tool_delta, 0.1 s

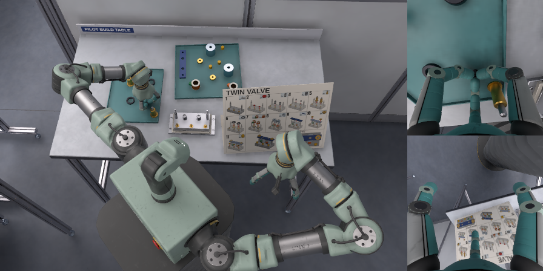R 218 1146 427, 0 100 0, -64 0 77, 142, tips 0 -82 147, 71 41 147, -71 41 147. L -281 1422 887, 0 100 0, 97 0 26, 6, tips 0 11 132, 10 -5 132, -10 -6 132. Base. Camera 1436, -2 89 45, 100 2 0

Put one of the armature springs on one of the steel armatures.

R500500500 L499500495500500500494t500497499i496502498m504502498 B500500500
